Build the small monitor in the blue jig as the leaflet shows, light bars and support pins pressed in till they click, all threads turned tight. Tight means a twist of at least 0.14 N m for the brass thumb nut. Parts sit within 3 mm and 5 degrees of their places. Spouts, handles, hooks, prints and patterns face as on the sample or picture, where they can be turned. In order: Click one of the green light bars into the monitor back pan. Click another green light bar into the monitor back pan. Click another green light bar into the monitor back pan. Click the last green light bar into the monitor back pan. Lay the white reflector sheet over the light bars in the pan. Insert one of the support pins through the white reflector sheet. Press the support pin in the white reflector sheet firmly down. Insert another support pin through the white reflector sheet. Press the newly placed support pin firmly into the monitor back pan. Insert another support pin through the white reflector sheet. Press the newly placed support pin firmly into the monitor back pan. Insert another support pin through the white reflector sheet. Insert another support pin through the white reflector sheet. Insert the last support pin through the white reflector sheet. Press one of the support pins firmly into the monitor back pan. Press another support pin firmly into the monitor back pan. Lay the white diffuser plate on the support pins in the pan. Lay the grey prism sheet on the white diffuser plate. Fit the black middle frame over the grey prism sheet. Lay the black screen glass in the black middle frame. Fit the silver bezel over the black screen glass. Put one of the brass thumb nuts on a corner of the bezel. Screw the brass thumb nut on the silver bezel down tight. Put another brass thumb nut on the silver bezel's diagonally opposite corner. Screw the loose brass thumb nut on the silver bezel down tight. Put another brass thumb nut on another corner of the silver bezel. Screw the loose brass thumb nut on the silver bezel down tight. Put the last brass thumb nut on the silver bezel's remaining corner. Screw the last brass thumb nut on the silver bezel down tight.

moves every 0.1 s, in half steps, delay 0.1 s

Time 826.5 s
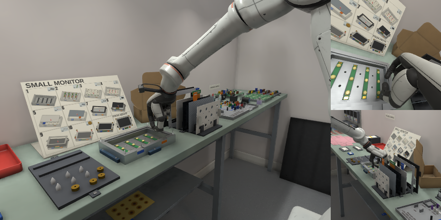C515 R492570444496600503464496593005t524547655i526585657m509562595r486558584l469559575e571466340

R510484497m500500503r500500503l500500504
R504494498m500500503l500500504
R501498498m500500503r500500503
Rr500500503
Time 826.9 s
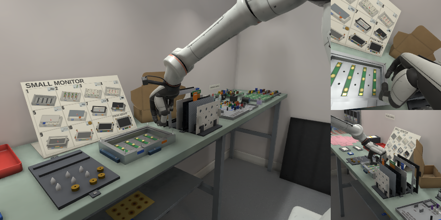C515 R494565443496600503464496593006t525547655i525586657m509561603r486558589l469556582e573465337

Rl500500501
Rt500496505i499507507m499500506
Rt499479517i497526519m498505529
Rt500460522i504547521m497535559r500500501
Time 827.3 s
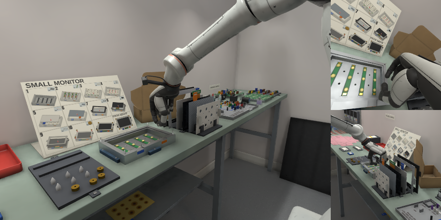C515 R494565443496600502464496593010t525545658i525591662m509561609r486558592l469556584e573465337

Rt499451515i507550511m498567562r500499501
Rt498458504i507533501m501580541r500499501l501500500
Rt497476498i506515498m503551513
Rt498489498i504505499m503526501
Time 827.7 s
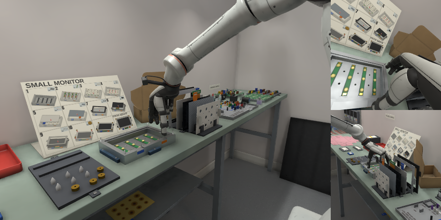C515 R494565443496600502464497593129t523490677i531646678m507634678r486557593l470556584e573465337

hold
Rt500505501i501497501m500498500
R508494496497504500500t500512501i500491501m500489500
R515488493490512503500t500512501i500488501m500488500
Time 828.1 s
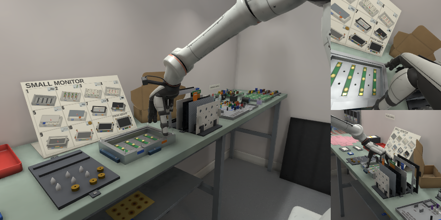C515 R494565443496600502464497593137t522488676i534646678m509645678r486557593l470556584e573465337

R528478488482524504500t500512500i500490499m500488500
R541472485475534507500t500512500i500491499m500488500
R547470483468540509500t500512500i500490500m500488500
R547470483466542510500t500513500i500487500m500488500
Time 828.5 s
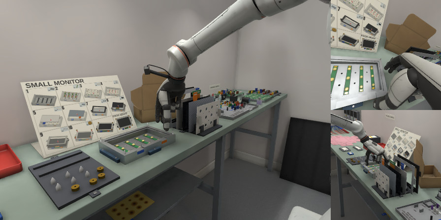C515 R501561440491599489484510598105t522504677i534632678m509629678r486557593l470556584e575464336

R548474485466544510500t500512500i500487500m500488500
R547478487465544507500t500510500i500489500m500488500
R544482488465542507500t500510500i500488500m500488500
R544484490464544508500t500509500i500488500m500488500
